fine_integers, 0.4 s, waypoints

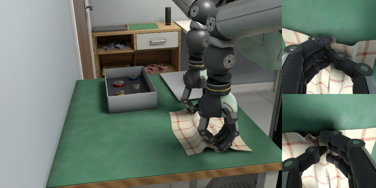R 332 107 19, -5 0 -100, -100 4 5, 0, tips 0 -13 142, 23 -5 144, 0 5 146, -23 -2 144. L 339 297 19, -4 0 -100, 100 -4 -4, 0, tips 0 4 141, 23 -5 145, 0 -10 146, -23 -5 145. Base. Camera 592 907 449, -8 -91 -41, -99 11 -4
33186,10732,1931,21584,-22369,-499,4,0,-1275,14231,2303,-541,14388,0,499,14639,-2303,-166,14404,33878,29708,1949,-22427,-21510,458,0,0,411,14113,2303,-524,14459,0,-1019,14643,-2303,-473,14486,0,0,0

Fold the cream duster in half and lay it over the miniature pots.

33093,10714,5189,21597,-22379,-487,0,0,-676,14032,2303,-578,14330,0,-77,14409,-2303,-255,14365,33791,29671,5170,-22449,-21530,427,0,0,34,14032,2303,-248,14411,0,-190,14421,-2303,-231,14438,-3,4,0
